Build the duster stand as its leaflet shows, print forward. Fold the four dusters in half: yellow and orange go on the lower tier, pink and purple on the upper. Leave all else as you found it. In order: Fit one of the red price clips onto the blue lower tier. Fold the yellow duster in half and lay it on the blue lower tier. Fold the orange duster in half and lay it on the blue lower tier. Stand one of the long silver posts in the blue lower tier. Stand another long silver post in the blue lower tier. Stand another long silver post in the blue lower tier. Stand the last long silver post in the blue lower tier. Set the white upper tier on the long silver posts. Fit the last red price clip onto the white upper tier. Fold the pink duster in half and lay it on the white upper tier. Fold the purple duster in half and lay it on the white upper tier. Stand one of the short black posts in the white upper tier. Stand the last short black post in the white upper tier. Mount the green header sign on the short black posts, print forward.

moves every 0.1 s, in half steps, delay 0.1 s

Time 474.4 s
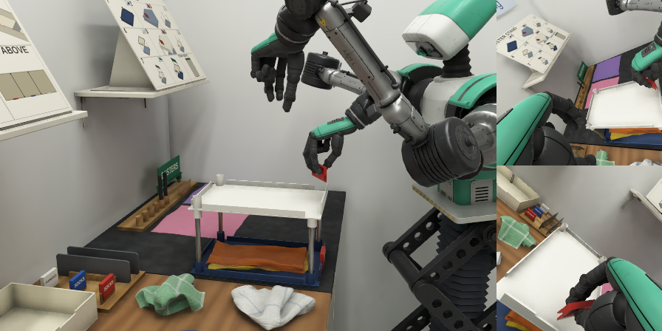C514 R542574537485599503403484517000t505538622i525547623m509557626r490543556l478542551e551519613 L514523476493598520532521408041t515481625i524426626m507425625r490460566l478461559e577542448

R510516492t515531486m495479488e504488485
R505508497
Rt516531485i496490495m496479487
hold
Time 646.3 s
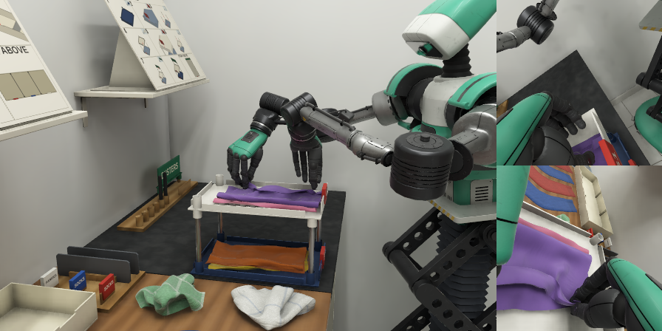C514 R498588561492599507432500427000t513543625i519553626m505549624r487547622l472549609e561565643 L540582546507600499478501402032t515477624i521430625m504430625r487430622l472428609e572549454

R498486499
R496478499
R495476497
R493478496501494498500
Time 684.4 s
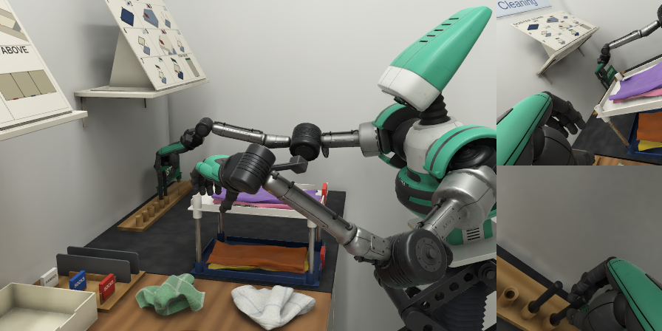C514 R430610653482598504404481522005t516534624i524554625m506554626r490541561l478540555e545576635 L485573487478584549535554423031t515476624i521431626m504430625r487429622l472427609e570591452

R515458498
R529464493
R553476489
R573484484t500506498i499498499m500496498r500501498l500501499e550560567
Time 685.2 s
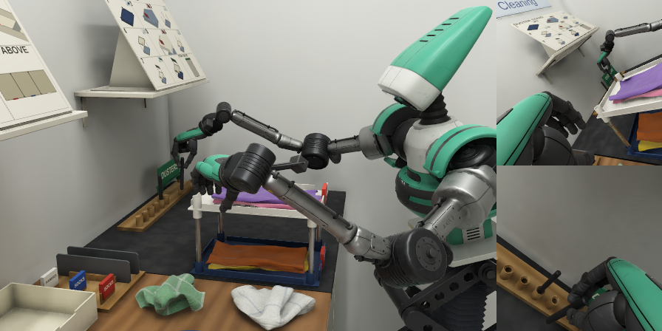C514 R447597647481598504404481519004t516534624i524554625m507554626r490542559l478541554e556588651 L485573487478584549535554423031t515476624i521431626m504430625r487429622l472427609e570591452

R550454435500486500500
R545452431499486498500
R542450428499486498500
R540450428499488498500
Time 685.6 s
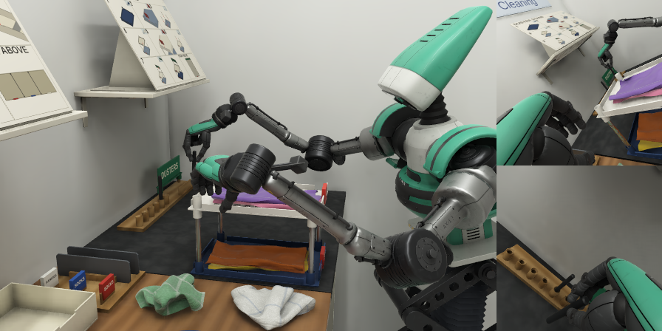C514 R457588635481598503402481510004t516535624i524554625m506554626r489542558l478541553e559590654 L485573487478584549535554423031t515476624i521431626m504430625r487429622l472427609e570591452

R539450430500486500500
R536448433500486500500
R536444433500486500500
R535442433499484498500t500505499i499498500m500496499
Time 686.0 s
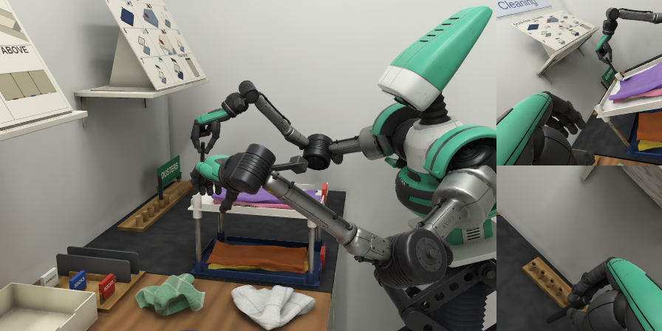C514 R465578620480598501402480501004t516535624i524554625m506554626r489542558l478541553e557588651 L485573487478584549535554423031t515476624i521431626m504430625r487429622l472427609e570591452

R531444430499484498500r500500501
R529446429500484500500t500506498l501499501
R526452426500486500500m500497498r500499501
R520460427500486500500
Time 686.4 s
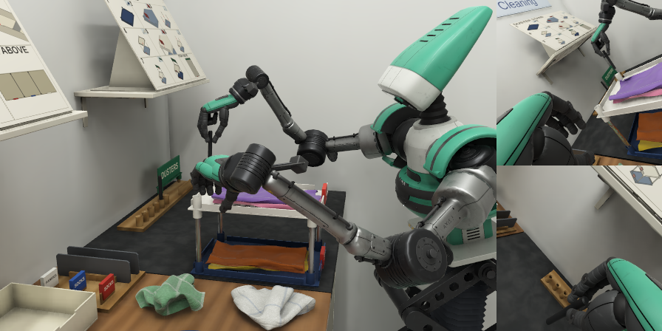C514 R472566606481598498402481490005t516534625i524554626m506553626r490542558l478541553e552583646 L485573487478584549535554423031t515476624i521431626m504430625r487429622l472427609e570591452

R514472425500486500500
R508482423500486500500e480482468
R505488421500486500500
R501492418498486499500
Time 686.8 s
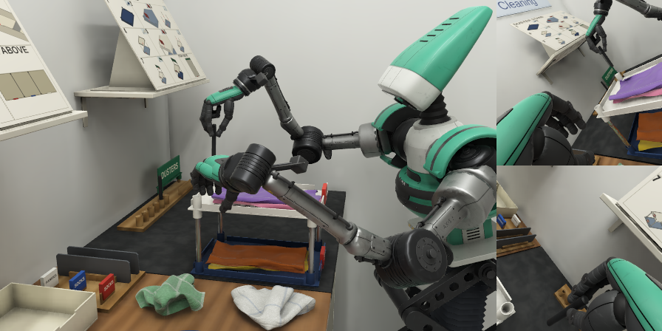C514 R475560590481598497404481480005t516534624i524554626m507554626r490541559l478540554e547579638 L485573487478584549535554423031t515476624i521431626m504430625r487429622l472427609e570591452

R498492413498486499500
R497494410500486500500
R495496410500486500500
R493496409499486502500
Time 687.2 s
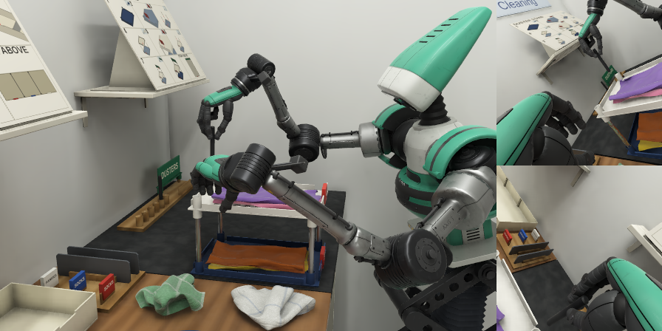C514 R475559572482598495406482471005t516534624i524554626m507554626r490541559l478540554e543576628 L485573487478584549535554423031t515476624i521431626m504430625r487429622l472427609e570591452

R491496411499488502500
R489496410500488500500e493466457
R484500411500488500500e495462457
R484502411499488502500t500507498i500497499m499496498e497468449
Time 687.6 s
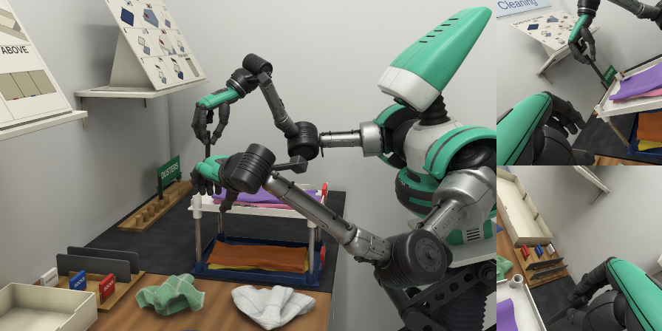C514 R473558553483598493409482462005t516534624i524554626m507554626r490541559l478540554e540571617 L485573487478584549535554423031t515476624i521431626m504430625r487429622l472427609e570591452

R485506417498488501500t500508498
R486504428498488501500r500501499l500501499
R488508445500490500500
R490508458500494500500
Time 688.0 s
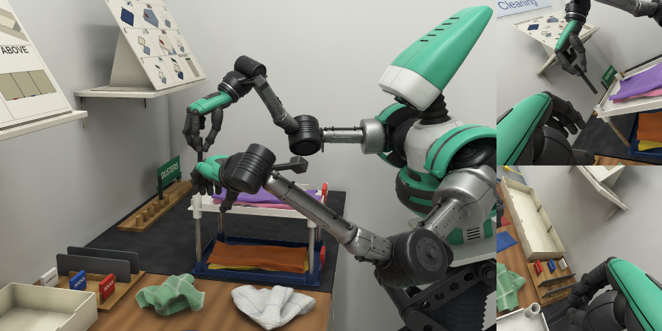C514 R470559536484598492413482455004t516535624i524554626m506554626r490542559l478540553e540565606 L485573486478584549535554423031t515476624i521431626m504430625r487429622l472427609e570591452

R495512474t499506498r500500499
R496516482t499505499i499498499
R498512491r500500501l501500501
R499506498499500502500m500497499
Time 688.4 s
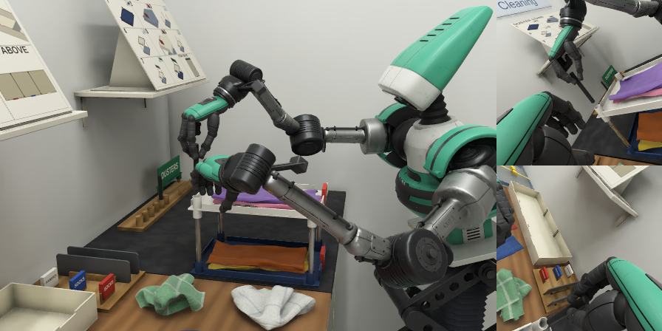C514 R469562529484598491414482452004t516535624i524553626m506554626r490542558l478541553e541565601 L485573487478584549535554423031t515476624i521431626m504430625r487429622l472427609e570591452

Rt500506498l501499501
hold
hold
hold
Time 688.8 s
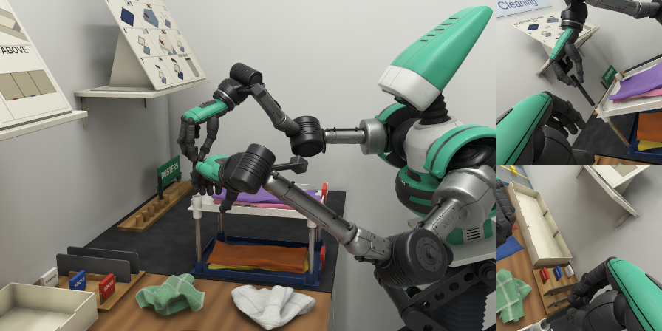C514 R469563529483598491414481452004t516535624i524554626m506554626r490542559l479540554e541565601 L485573487478584549535554423031t515476624i521431626m504430625r487429622l472427609e570591452

R502498501501500498500
hold
R501498498502500499500
R501500498503500497500
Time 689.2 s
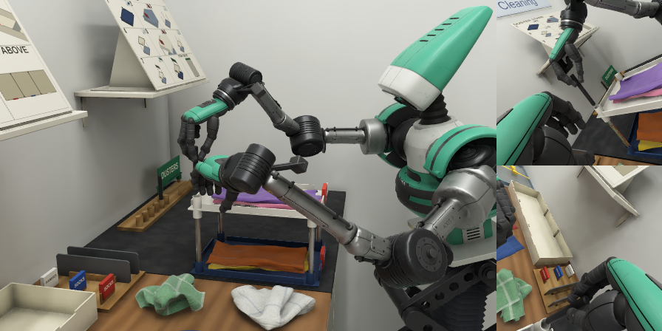C514 R469562529484598491414482452004t516535624i524554626m506554626r490542559l479540554e541565601 L485573487478584549535554423031t515476624i521431626m504430625r487429622l472427609e570591452

R501500498503500497500
R502502499503500495500
R502504499503500495500e501486498
R501504498503500497500e499484502
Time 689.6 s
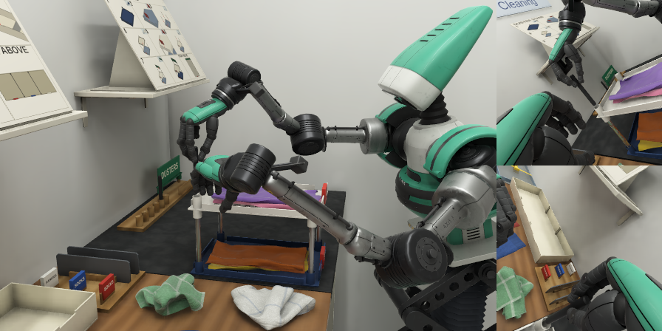C514 R469563529487599494414485452004t516535624i524554626m506554626r490542559l479540554e541563600 L485573487478584549535554423031t515476624i521431626m504430625r487429622l472427609e570591452

R499506502503500497500e499488504
R500512500e499498504
R500516500
R500518500
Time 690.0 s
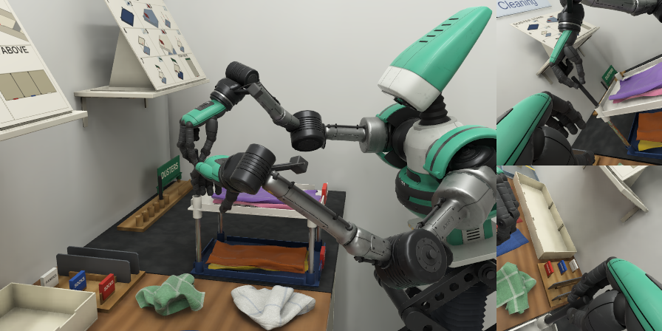C514 R469565528489599496413488451004t516535624i524554626m506554626r490542559l479540554e541561600 L485573487478584549535554423031t515476624i521431626m504430625r487429622l472427609e570591452

R501514502
R502512501
R500510500
R500508500
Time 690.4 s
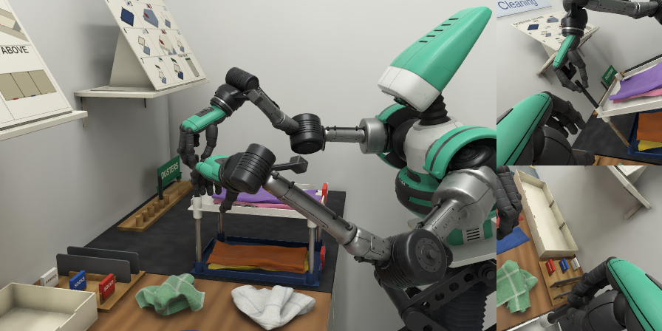C514 R469568529489599496413488451004t516535624i524554626m506554626r490542559l479540554e541564601 L485573487478584549535554423031t515476624i521431626m504430625r487429622l472427609e570591452

R500504500
R502502501
Rt499505498r500499501
hold
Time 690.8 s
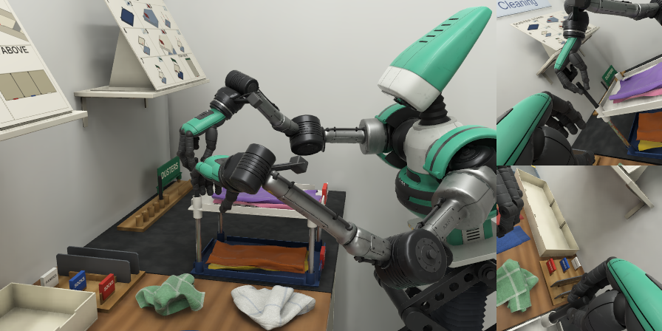C514 R469569528489599496413488451004t516535624i524554626m506554626r490542559l479540554e541564601 L485573487478584549535554423031t515476624i521431626m504430625r487429622l472427609e570591452

hold
R500502500
R500504500
R500508500
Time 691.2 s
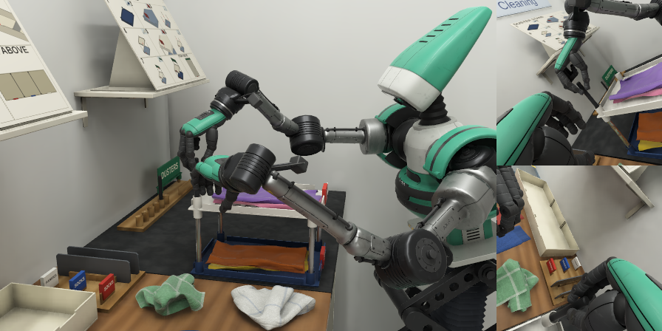C514 R469570528489599496413488451004t515535624i524554625m506554626r490541560l479540554e541565602 L485573487478584549535554423031t515476624i521431626m504430625r487429622l472427609e570591452

R500508500
R502508501
R502506501
hold
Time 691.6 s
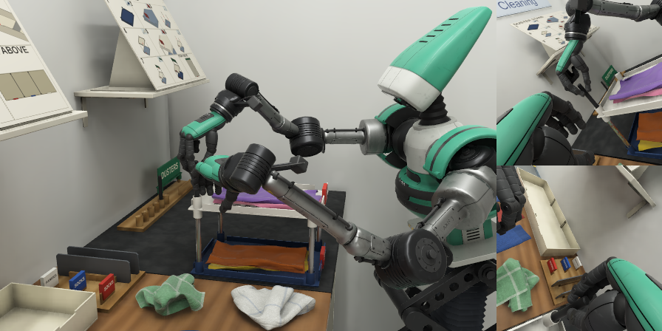C514 R469571528489599496413488451004t515535624i524554625m506554626r490541560l479540554e541566602 L485573487478584549535554423031t515476624i521431626m504430625r487429622l472427609e570591452

R500502500
R500500500
hold
hold
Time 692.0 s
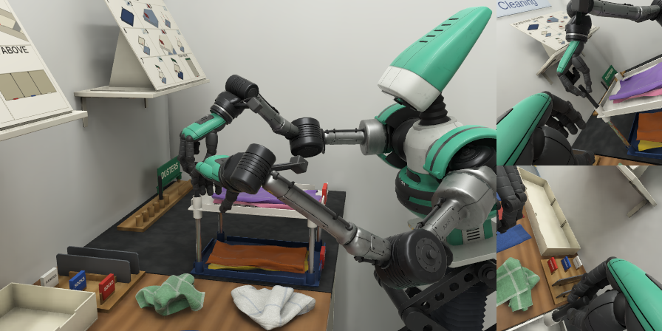C514 R469572528489599496413488451004t515535624i524554625m506554626r490541560l479540554e541566602 L485573487478584549535554423031t515476624i521431626m504430625r487429622l472427609e570591452

R502500501
R502502501
R500506500
R500508500
R500508500m500496498
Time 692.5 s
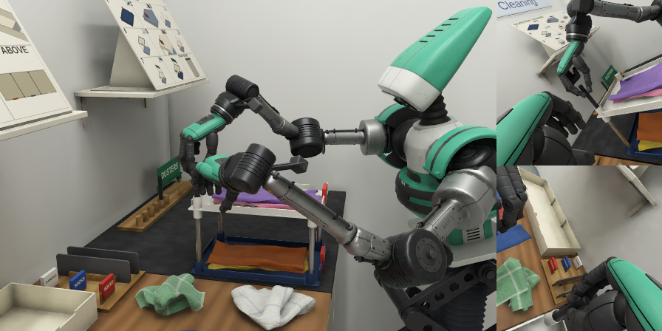C514 R469572528489599496413488451004t515535624i524554625m506554626r490541560l479540554e541567602 L485573487478584549535554423031t515476624i521431626m504430625r487429622l472427609e570591452

R499508502t499506498i499497499r500501499
Rt499507498l500501499
R500508500r500501498
hold
Rl500500499
Rt500505499i500498499m500497499
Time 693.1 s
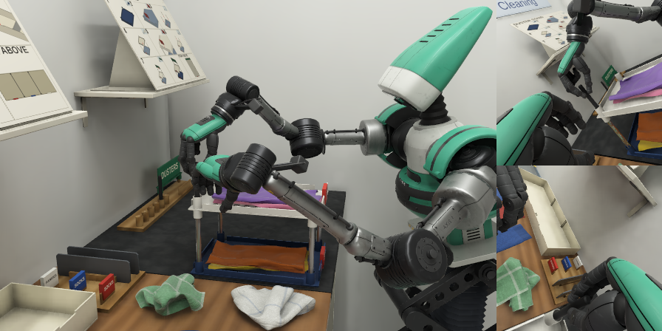C514 R469572528489599495413488451003t515535624i524553625m506554625r490542558l478541552e541567602 L485573487478584549535554423031t515476624i521431626m504430625r487429622l472427609e570591452

R498504501t500502500i500499500m500499500
R498500501t500499500i500501500m500501500l500500501
Rt500499500i500501500m500501500
Rt500498500i500502500m500502500
Rt500498500i500503500m500503500
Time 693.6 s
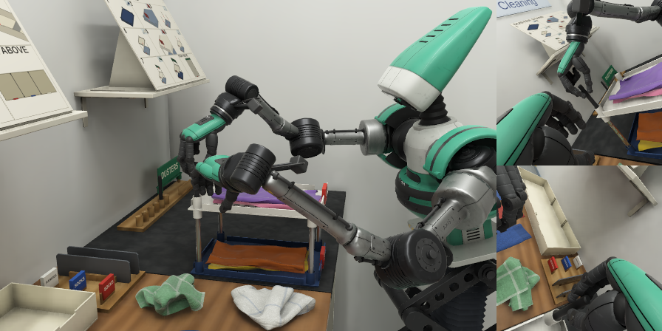C514 R469573528489599496413488451006t515534624i524555626m506555626r490542558l478541553e541567602 L485573487478584549535554423031t515476624i521431626m504430625r487429622l472427609e570591452

Rt500494500i499508500m500508500r500499502l501500501
Rt500488500i500514500m500514500r500498503l500500502
Rt500491500i500512500r500498504l500500503
Rt500496500r500498503l501498505
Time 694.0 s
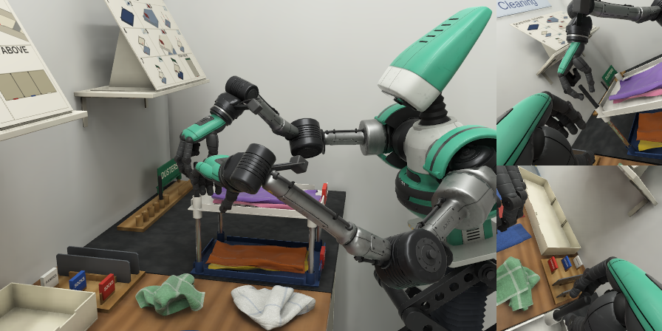C514 R469573528489599496413488451025t515525624i524566626m506566626r490541560l478541554e541567602 L485573487478584549535554423031t515476624i521431626m504430625r487429622l472427609e570591452

R502488501r500499503l501498503
R502476501l501499503
R502462499r500500502
R502454501
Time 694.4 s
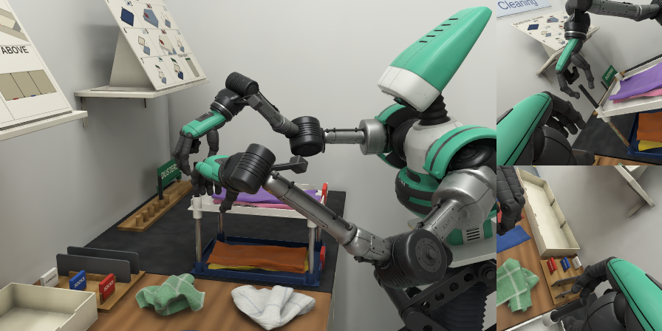C514 R469570529489599496413489451031t515524624i524570626m506570626r490539564l479539559e541565602 L485573487478584549535554423031t515476624i521431626m504430625r487429622l472427609e570591452

R503450513499504504500r500501501
R505454535496508507500m501500500r500501501
R507466566494512509500
R508480593494516507500r500500501
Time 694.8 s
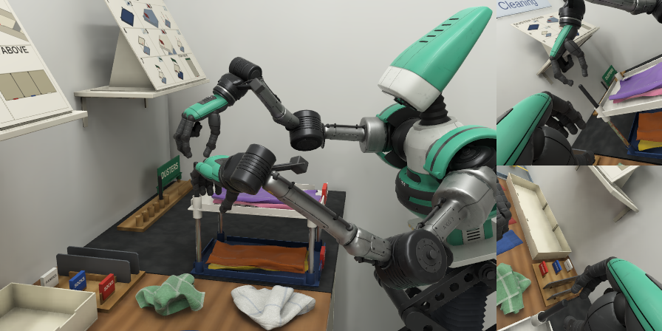C514 R470560533486599494412485455031t515524624i524570626m506570626r490540565l479539560e541561603 L485573486478584549535554423031t515476624i521431626m504430625r487429622l472427609e570591452

R509492606495518505500
R511502606498518501500e506522585
R509506606500520500500e510518577
R509508606501520498500
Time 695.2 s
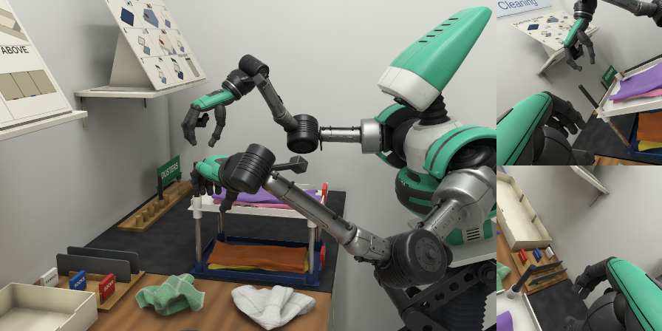C514 R471559554482598493408480467031t515524624i524570626m507570626r490540566l479539560e540567619 L485573487478584549535554423031t515476624i521431626m504430625r487429622l472427609e570591452

R509512606501520498500
R507514605501518498500
R502516602501518498500
R499516597501520498500
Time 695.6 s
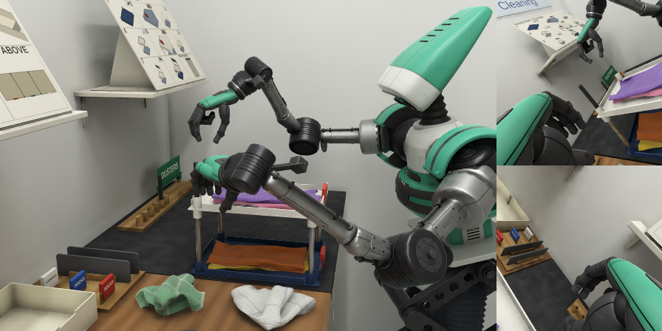C514 R472561576481598496404481480031t515524624i524570626m507570626r490540566l479539560e544572633 L485573487478584549535554423031t515476624i521431626m504430625r487429622l472427609e570591452

R496520594500518500500
R490526593502516501500
R482536592502516499500e530516549
R478544591501516498500e531516548
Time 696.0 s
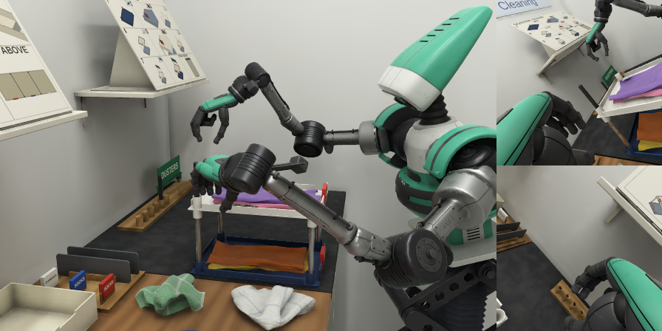C514 R470566596481598499402481492031t515524624i524570626m507570626r490540566l479539560e549576645 L485573487478584549535554423031t515476624i521431626m504430625r487429622l472427609e570591452

R472550590500516500500
R466556588500516500500
R459556582500516500500
R457558577500516500500
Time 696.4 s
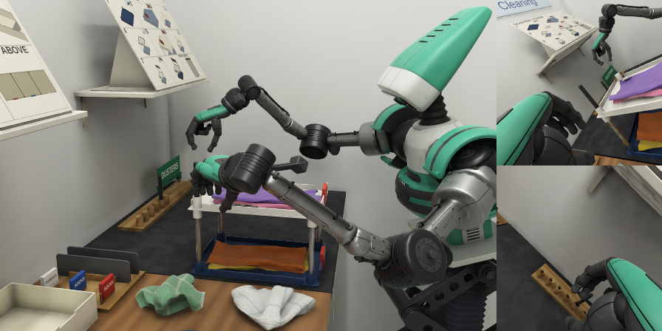C514 R464577614482598501402482504031t515524624i524570626m507570626r490540566l479539560e555580653 L485573487478584549535554423031t515476624i521431626m504430625r487429622l472427609e570591452

R450554570500516500500
R446550562499514502500
R438544556501512502500
R430540552502510501500
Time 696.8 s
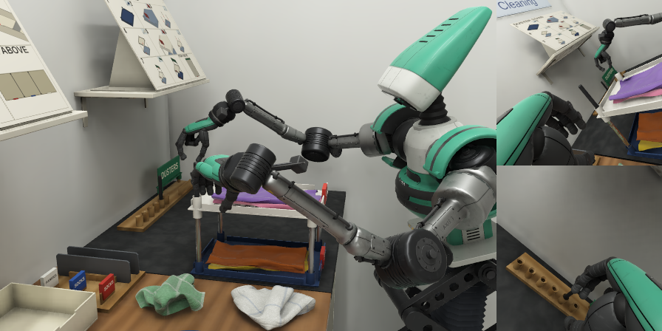C514 R453588629482598502403482514031t515524624i524570626m507570626r490540566l479539560e556582654 L485573487478584549535554423031t515476624i521431626m504430625r487429622l472427609e570591452

R428534545502508501500
R432530538499506502500
R438522531499506502500
R446516523
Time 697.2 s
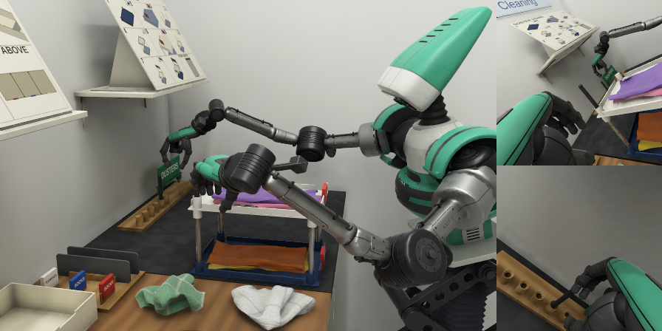C514 R439596638483598503403482519031t515524624i524570626m507570626r490540566l479539560e551580647 L485573487478584549535554423031t515476624i521431626m504430625r487429622l472427609e570591452

R457512513501504502500
R469508508
R482502504
hold
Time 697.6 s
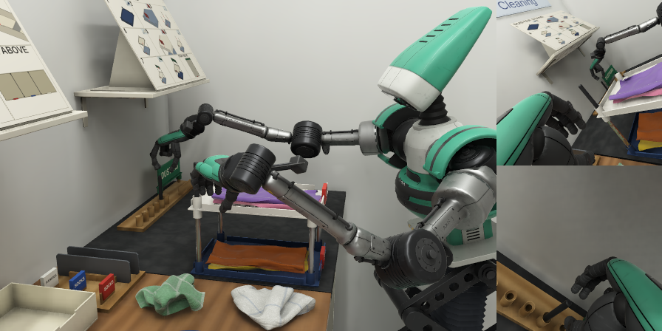C514 R431599641482598504404482522031t515524624i524570626m507570626r490540566l479539560e546575638 L485573487478584549535554423031t515476624i521431626m504430625r487429622l472427609e570591452

R500498500
hold
hold
R498502501
R495504503
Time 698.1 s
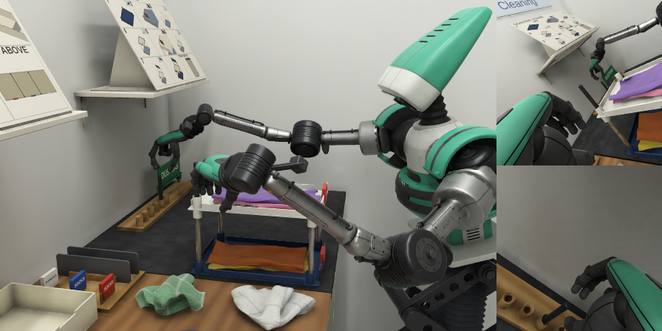C514 R431599641482598504404481521031t515524624i524570626m507570626r490540566l479539560e545574637 L485573487478584549535554423031t515476624i521431626m504430625r487429622l472427609e570591452

R491508502
R491510502
R491516502
R491520504
